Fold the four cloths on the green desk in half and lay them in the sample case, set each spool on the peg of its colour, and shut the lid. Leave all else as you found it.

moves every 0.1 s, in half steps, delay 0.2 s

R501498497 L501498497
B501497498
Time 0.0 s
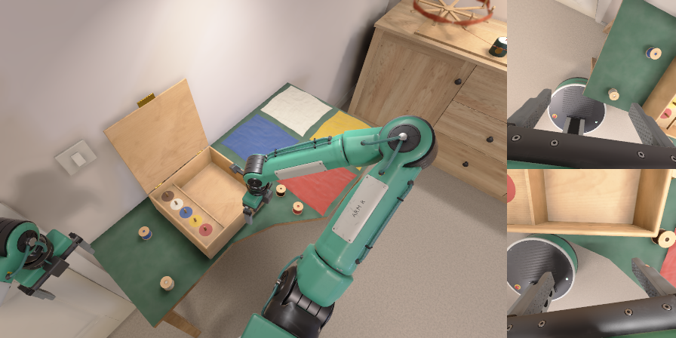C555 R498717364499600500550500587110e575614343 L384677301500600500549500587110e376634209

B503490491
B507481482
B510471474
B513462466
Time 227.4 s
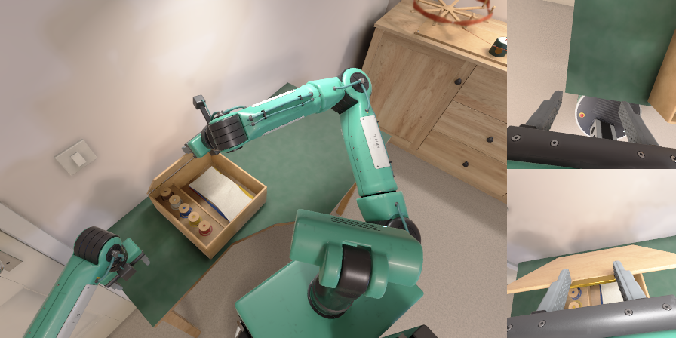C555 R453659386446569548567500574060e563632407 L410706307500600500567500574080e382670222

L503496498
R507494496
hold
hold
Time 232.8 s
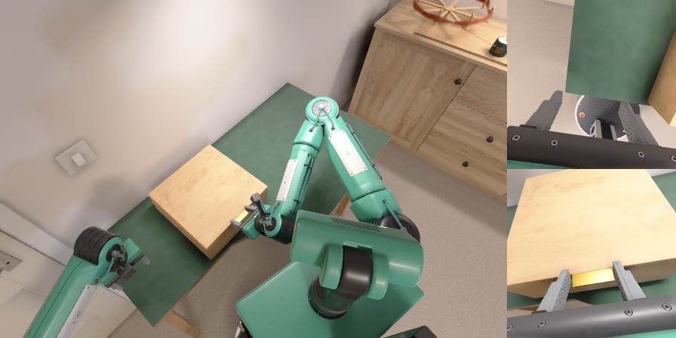C555 R482724361443564552567500574075e550662413 L410706307500600500567500574080e382670222

R500498500500500500500
R500498500
hold
hold
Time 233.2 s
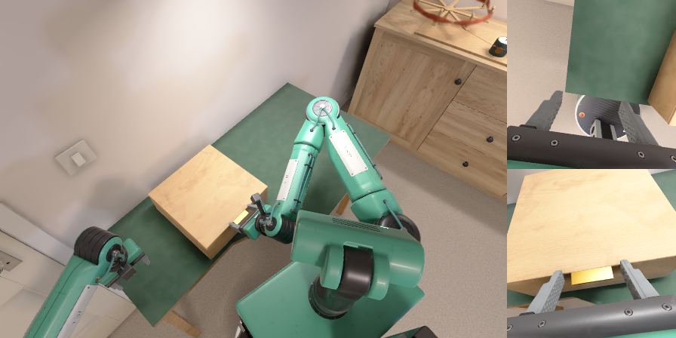C555 R482724361443564551567500574080e551662413 L410706307500600500567500574080e382670222

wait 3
R504496499499500498500
R505494497498500497500e502488499
R507490496495500496500
R507484496494500494500
R507480496493500493500
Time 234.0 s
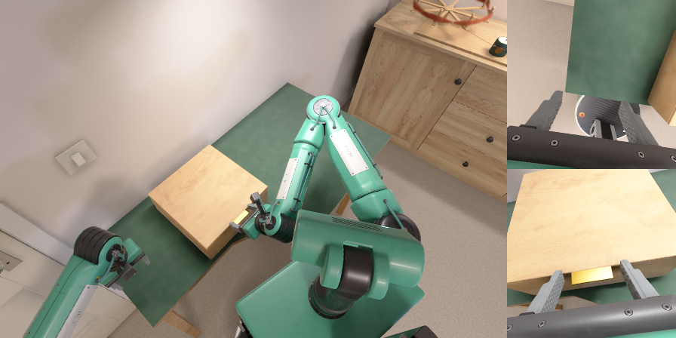C555 R483722360445567550567500574080e551660413 L410706307500600500567500574080e382670222

R507476496492500491500
R505472497491500489500
R503470498491500489500
R502470499492500491500
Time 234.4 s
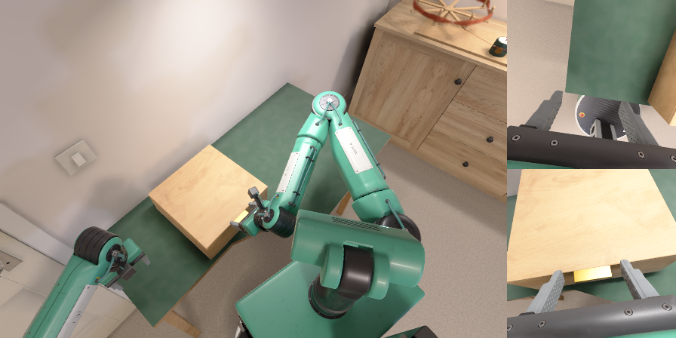C555 R483718360450573546567500574080e555655413 L410706307500600500567500574080e382670222

R502468499492500491500e522474500
R501466502491500489500e522472497
R499466503491500489500e522478500
R499464503490500492500e521482499
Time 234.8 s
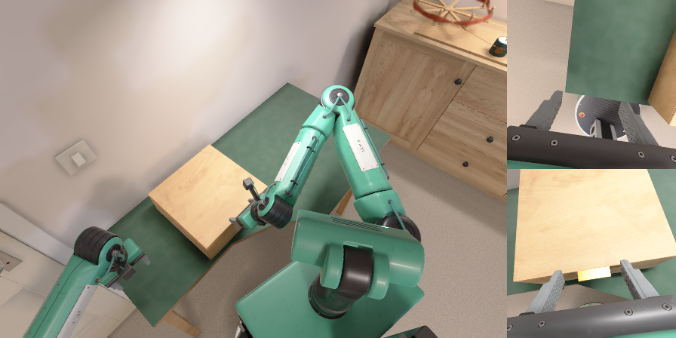C555 R483711360456580540567500574080e559650413 L410706307500600500567500574080e382670222

R499464503492500491500
R498462504491500489500
R496460505491500489500 L502498499
R494460506492500491500
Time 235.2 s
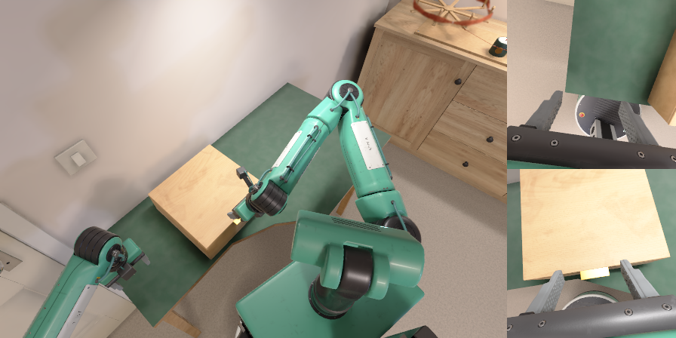C555 R483703360462586534567500574080e563645412 L410706307500600500567500574080e382670222

R494458509492500491500
R492458510492500491500
R492458510492500491500
R492460510492500491500
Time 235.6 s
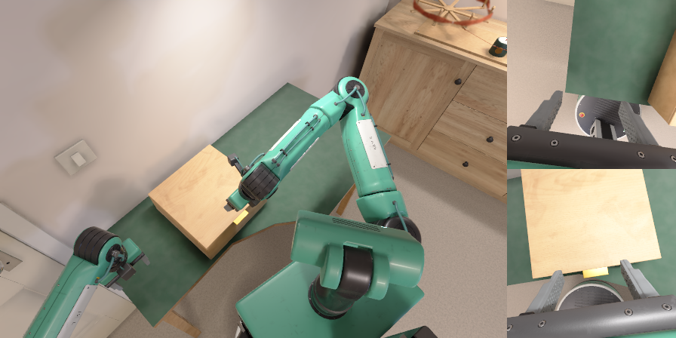C555 R481694362469591528567500574080e564642412 L410706307500600500567500574080e382670222

R493466507493500493500
R496476505495500496500
R498484504
R501492502499500498500
